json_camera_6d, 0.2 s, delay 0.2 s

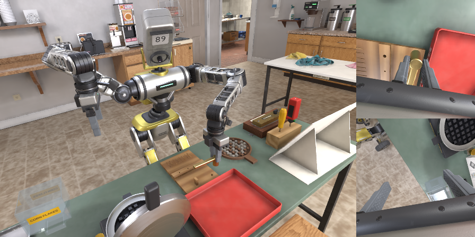R -276 18 725, 7 88 47, 26 44 -86, 110. L 158 163 886, 8 88 46, 48 37 -80, 25. Base. Camera 671, -8 -88 -47
{"right": {"position": [-0.276, 0.018, 0.725], "rotation": [0.961, -0.189, 0.200, 0.265, 0.439, -0.859], "gripper": 0.110}, "left": {"position": [0.158, 0.163, 0.886], "rotation": [0.875, -0.283, 0.392, 0.477, 0.372, -0.796], "gripper": 0.025}, "base": [0.000, 0.000, 0.000]}

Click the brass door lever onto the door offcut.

{"right": {"position": [-0.276, 0.017, 0.725], "rotation": [0.961, -0.189, 0.200, 0.265, 0.438, -0.859], "gripper": 0.110}, "left": {"position": [0.233, 0.101, 0.936], "rotation": [0.967, -0.177, 0.182, 0.242, 0.437, -0.866], "gripper": 0.000}, "base": [0.000, 0.000, 0.000]}
